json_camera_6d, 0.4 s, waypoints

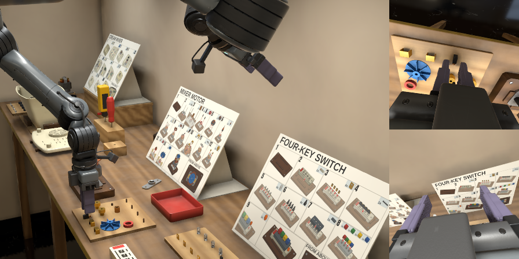R 154 -130 1190, 66 51 55, 42 37 -83, 94. L -305 222 1507, 0 95 31, -45 -27 85, 20. Base. Camera 720, 0 -95 -31
{"right": {"position": [0.154, -0.130, 1.190], "rotation": [0.624, -0.781, -0.032, 0.417, 0.367, -0.832], "gripper": 0.094}, "left": {"position": [-0.305, 0.222, 1.507], "rotation": [-0.895, 0.141, -0.424, -0.447, -0.275, 0.851], "gripper": 0.020}, "base": [0.000, 0.000, 0.000]}

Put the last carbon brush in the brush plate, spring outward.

{"right": {"position": [0.154, -0.130, 1.190], "rotation": [0.624, -0.781, -0.032, 0.417, 0.367, -0.831], "gripper": 0.094}, "left": {"position": [-0.305, 0.237, 1.512], "rotation": [-0.895, 0.141, -0.424, -0.447, -0.275, 0.851], "gripper": 0.020}, "base": [0.000, 0.000, 0.000]}
